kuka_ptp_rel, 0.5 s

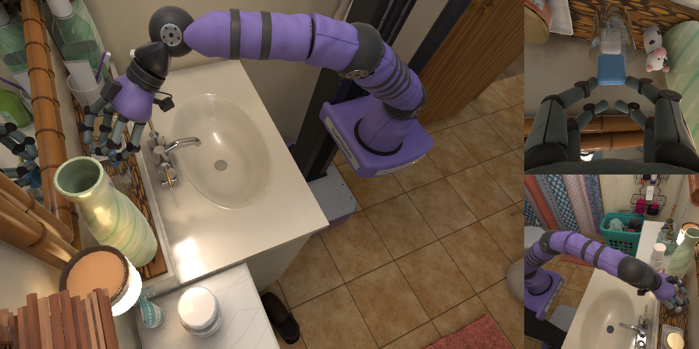R joints 82 45 -36 50 -126 -54 47, 38 -777 1118, 19 -70 -69, 97 26 0, 35, tips 18 -25 146, 18 26 147, -18 12 143, -18 -13 143. Torso joints 465. Camera 450 -683 1629, -42 28 -86, 39 91 11

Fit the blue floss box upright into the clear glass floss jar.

PTP_REL {A1 -0.25, A2 -0.12, A3 -0.08, A4 0.14, A5 -0.07, A6 0.05, A7 0.12}
GRIP(20.4)
